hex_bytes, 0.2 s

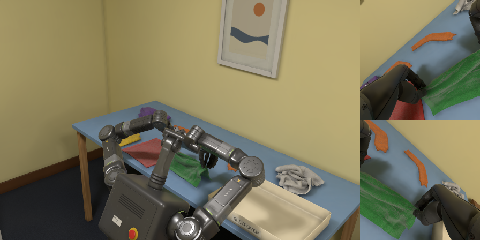R 152 846 1425, 0 100 0, 71 0 71, 0, tips 17 33 124, 22 49 125, 5 47 125, -12 47 122, -27 49 110. L 9 847 1568, 0 100 0, -71 0 -70, 1, tips 17 -35 125, 22 -52 126, 6 -50 126, -12 -47 122, -28 -49 109. Base. Camera 1721, 1 40 92, 100 -3 0

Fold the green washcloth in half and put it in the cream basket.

8047FF744800800800FFE8008008008008008008008008008008008008008008007FF800745800800800FFF800800800800800800800800800800800800800800800800800800
